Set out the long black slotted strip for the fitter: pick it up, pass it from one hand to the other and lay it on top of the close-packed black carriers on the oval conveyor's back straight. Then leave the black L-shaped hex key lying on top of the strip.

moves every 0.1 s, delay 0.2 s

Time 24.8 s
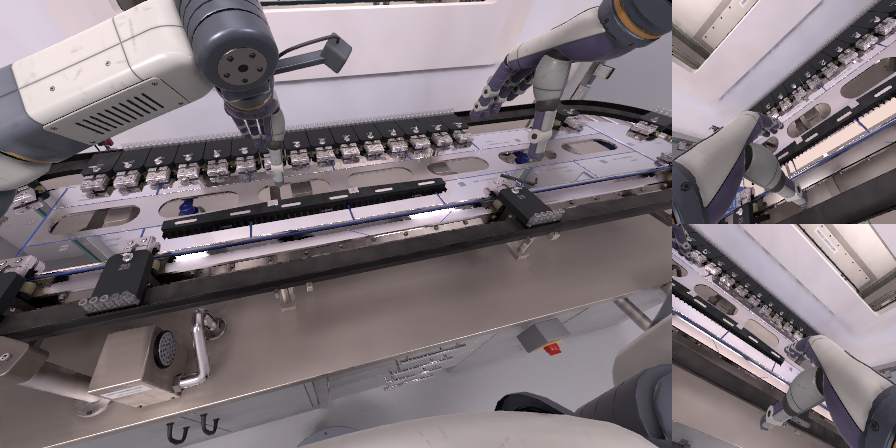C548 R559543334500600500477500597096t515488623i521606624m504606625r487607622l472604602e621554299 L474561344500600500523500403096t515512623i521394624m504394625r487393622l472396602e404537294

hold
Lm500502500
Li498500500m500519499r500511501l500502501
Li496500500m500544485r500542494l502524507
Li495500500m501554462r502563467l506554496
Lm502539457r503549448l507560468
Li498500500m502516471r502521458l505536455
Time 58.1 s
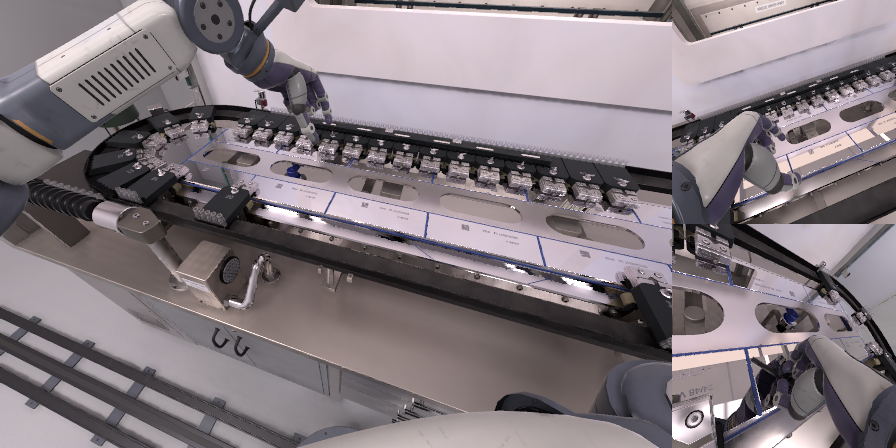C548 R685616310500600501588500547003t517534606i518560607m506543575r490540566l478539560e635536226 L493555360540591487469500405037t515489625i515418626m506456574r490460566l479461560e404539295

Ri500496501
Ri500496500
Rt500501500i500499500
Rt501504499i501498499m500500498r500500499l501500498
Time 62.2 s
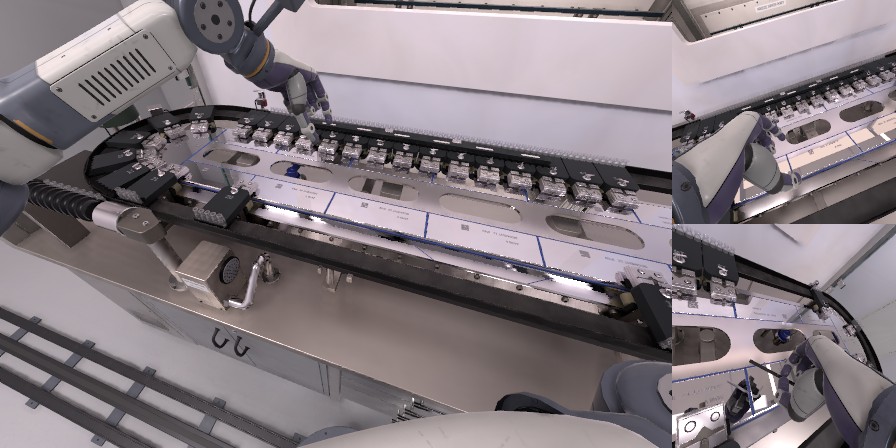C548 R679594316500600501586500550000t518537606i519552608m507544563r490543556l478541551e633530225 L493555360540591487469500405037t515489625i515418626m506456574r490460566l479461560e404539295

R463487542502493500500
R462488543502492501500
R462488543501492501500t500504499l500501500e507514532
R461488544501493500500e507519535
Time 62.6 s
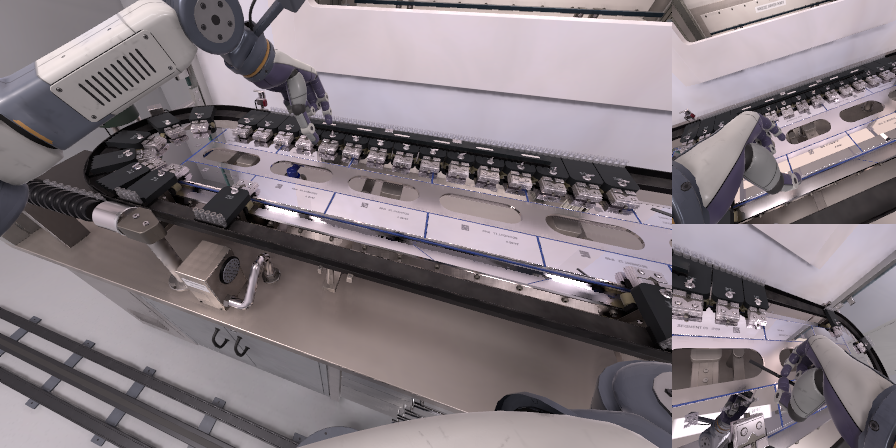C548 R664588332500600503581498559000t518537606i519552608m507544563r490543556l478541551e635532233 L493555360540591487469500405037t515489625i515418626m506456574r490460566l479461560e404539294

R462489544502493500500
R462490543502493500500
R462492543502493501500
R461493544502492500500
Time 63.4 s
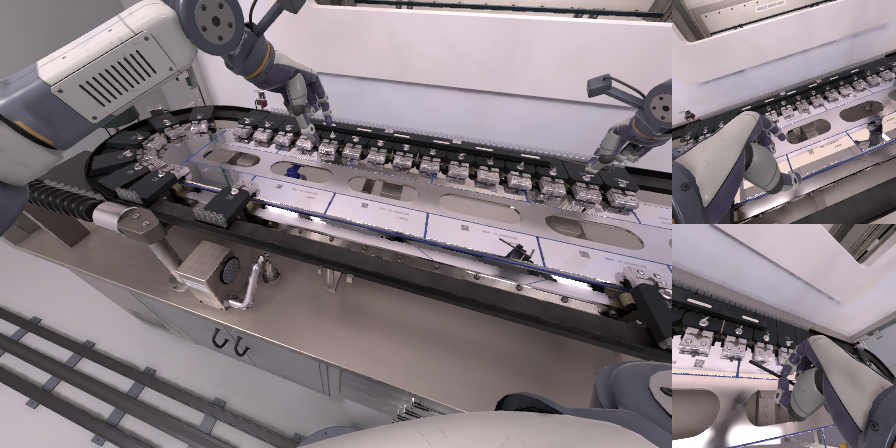C548 R634580367498600507567496574000t517537606i519552608m507544563r490543556l478542551e637548265 L493556360540591487469500405037t515489625i515418626m506456574r490460566l479461560e404540295

R462503543502493500500i501494496
R461504543502493500500
R462506542502493500500
R462508542502493500500
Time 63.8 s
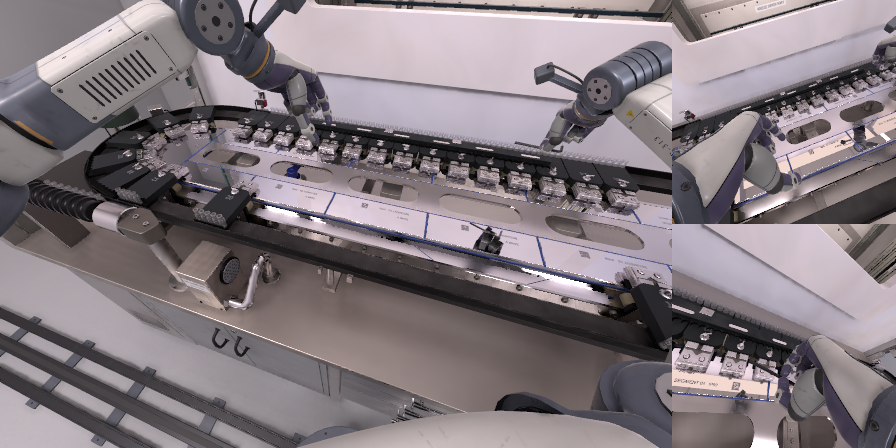C548 R618580384496600508560495580000t517537606i519552608m507544563r490543556l478542551e630559285 L493556360540591487469500405037t515489625i515418626m506456574r490460566l479461560e404540294

R462510543502493500500
R462510542502493500500
R462511542502493500500
R463511542502493500500
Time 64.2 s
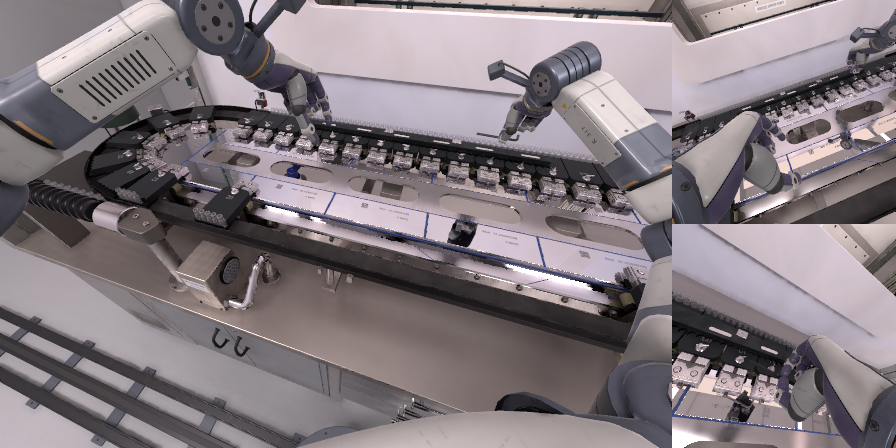C548 R603583401495599510552494585000t517537606i519552608m507544563r490543556l478542551e618565301 L493556360540591487469500405037t515489625i515418626m506456574r490460566l479461560e404540294

R463512542502493500500
R463514542503493500500
R463516541503493500500
R468519537502493500500
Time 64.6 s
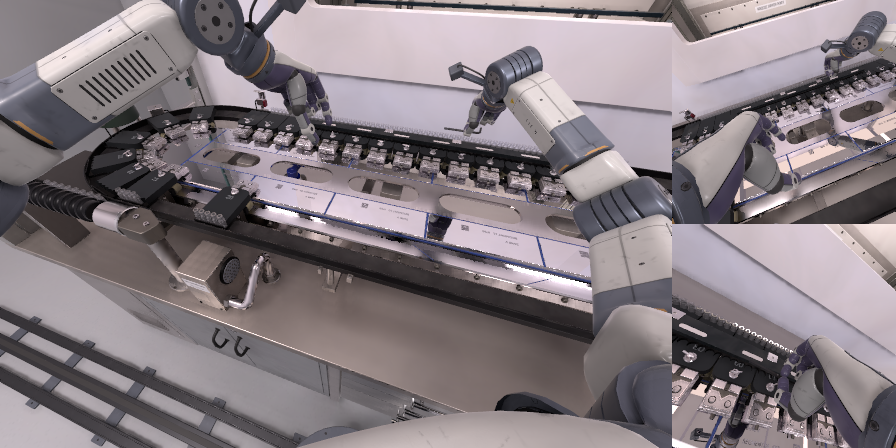C548 R588588418494599511543493590000t517537606i519552608m507544563r490543556l478542551e604567314 L493556360540591487469500405037t515489625i515418626m506456574r490460566l479461560e404540294

R473520532502494500500
R481517523502496500500
R488512514502498500500
R496506506501499500500
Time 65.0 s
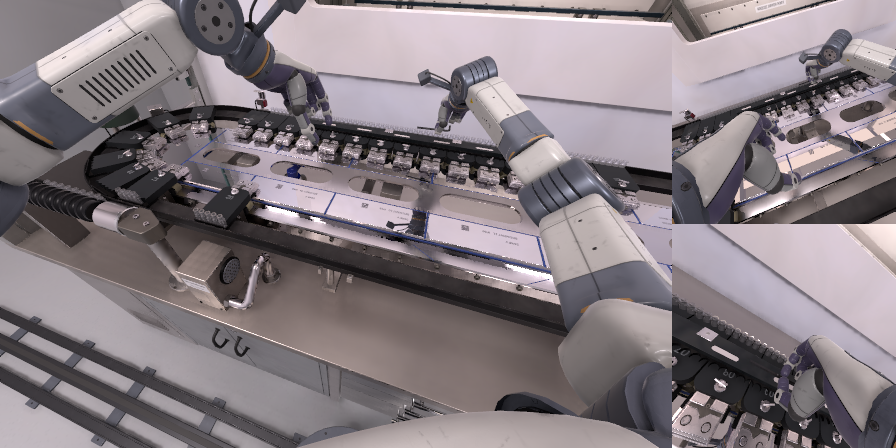C548 R575595433492599512534491594000t517537606i519552608m507544563r490543556l478542551e587566324 L493556360540591487469500405037t515489625i515418626m506456574r490460566l479461560e404540294

R499503502
hold
hold
hold
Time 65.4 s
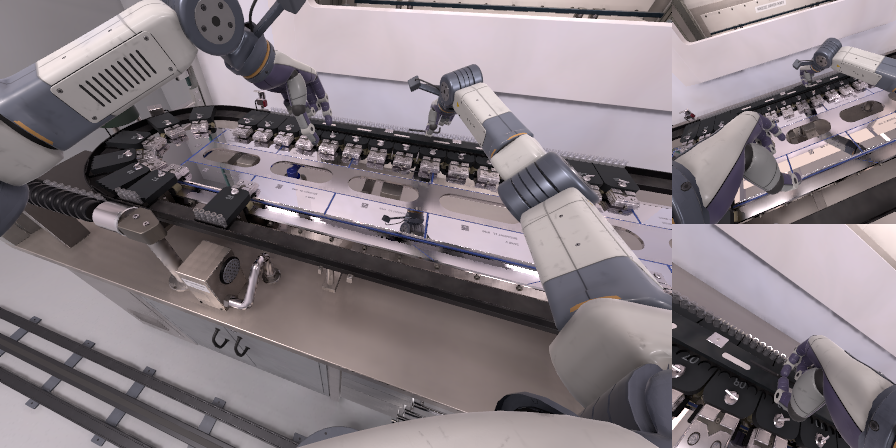C548 R571598437492599513532490594000t517537606i519552608m507544563r490543556l478542551e581565326 L493556360540591487468500405037t515489625i515418626m506456574r490460566l479461560e404540294

R500505500
R500510499
R500513499
R500512500
R500510500
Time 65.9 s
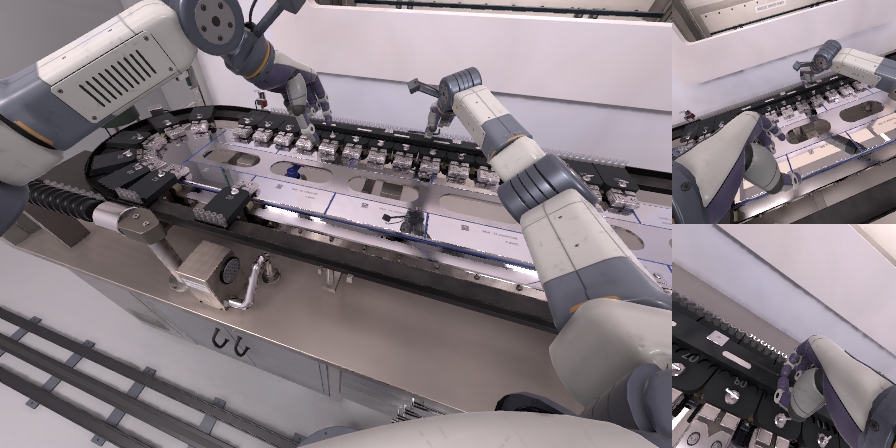C548 R571600437492599513532490594000t517537606i519552608m507544563r490543556l478542551e582566326 L493556360540591487468500405037t515489625i515418626m506456574r490460566l479461560e404540294

R500507500
R500503500
R500501500 L500500500
hold
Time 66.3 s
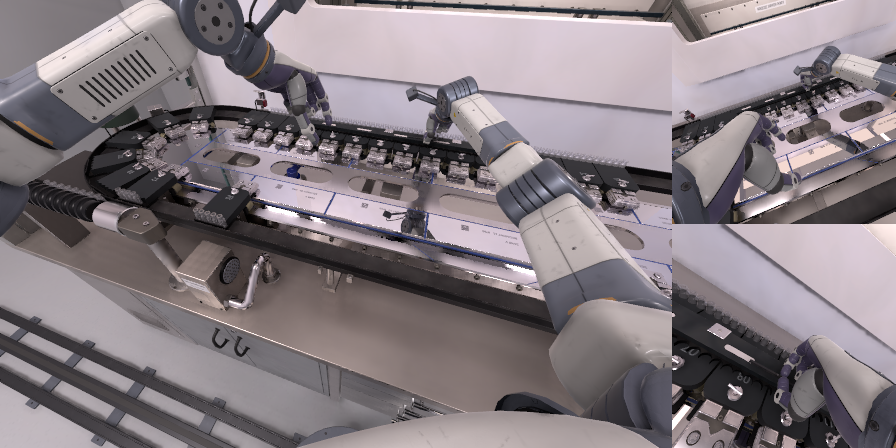C548 R571604437492599513532490594000t517537606i519552608m507544563r490543556l478542551e582568326 L493556360540591487469500405037t515489625i515418626m506456574r490460566l479461560e404540294

hold
Rt500502500i501497498
Rt500500501i500499500
Rt500498500i500502500
Rt500495500i499504500
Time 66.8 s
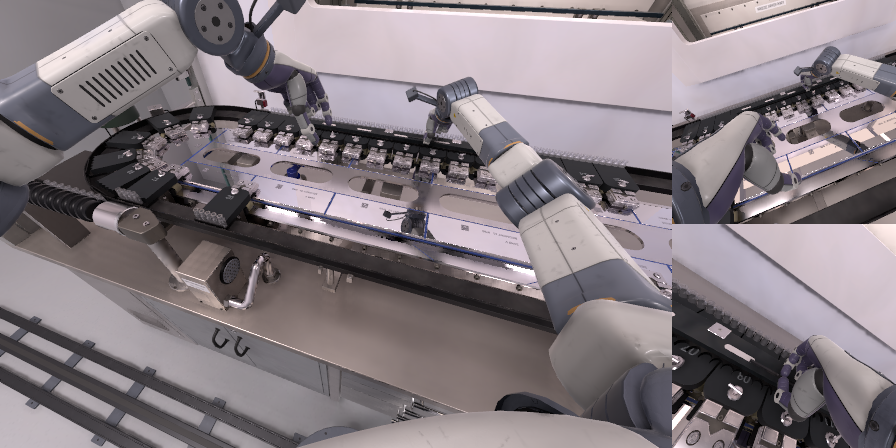C548 R571604437492599513532490594000t517537606i519552608m507544563r490543556l478542551e582568326 L493556360540591487469500405037t515489625i515418626m506456574r490460566l479461560e404540295

Rt500490500i499512499m500500502r500499502l500499501
Rt500489501m500500503r500500504l501498505
Rt500490501i499506500m500500506r500499503l500499503
Rm500500506r500497504l501499505
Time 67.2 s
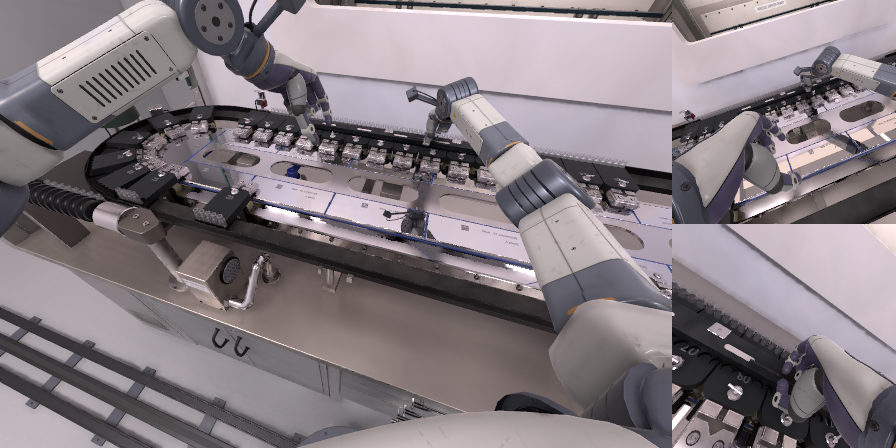C548 R571604437492599513532490594007t517531606i518560608m507544564r490542557l478541552e582568326 L493556360540591487469500405037t515489625i515418626m506456574r490460566l479461560e404540295

R500498500m500500506r500498504l501499504
R500492500t500503500m500499505r500498504
R500482500t500506500m500500502r500500502l500500502
R500473498t500506500m500500502r500500502l500500501
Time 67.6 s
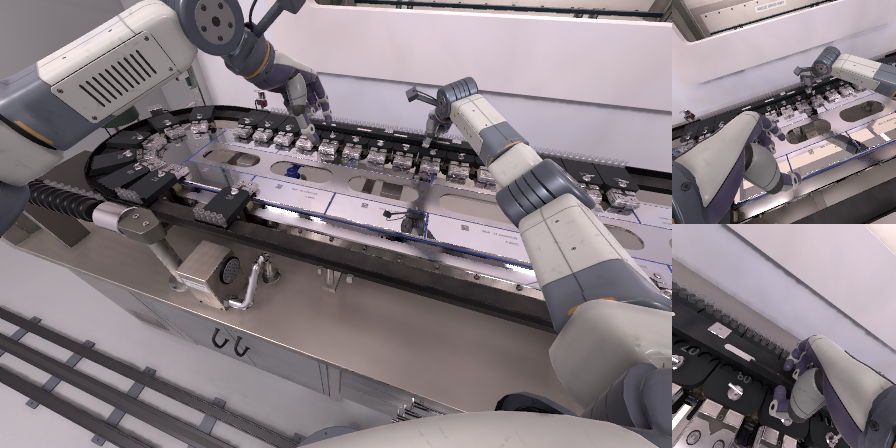C548 R571604437492599513532490594016t517523607i518564608m507544572r490540563l479540558e582568326 L493556360540591487468500405037t515489625i515418626m506456574r490460566l479461560e404540294

R499468491
R499466482r500500502
R499467471
R499467463e533502484
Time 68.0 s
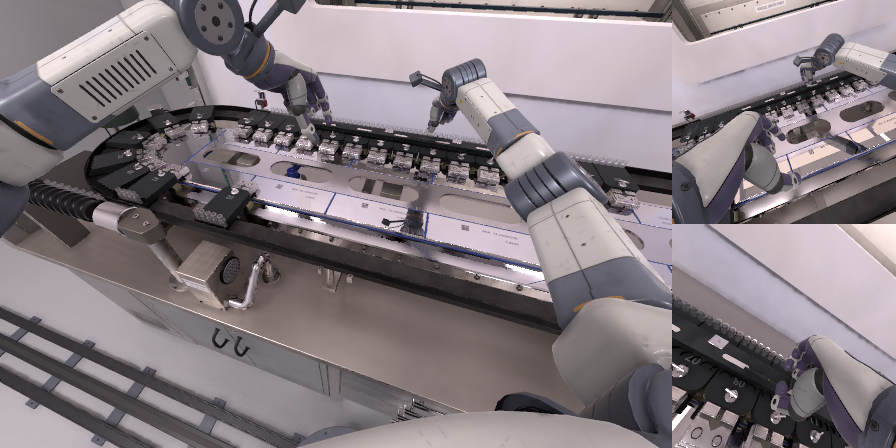C548 R571593435492599513532490594009t518530607i518564608m507544574r490540565l479539559e584565326 L493556360540591487468500405037t515489625i515418626m506456574r490460566l479461560e404540294

R499467457e534502481
R498466456e529499483
R498466457
R497466457
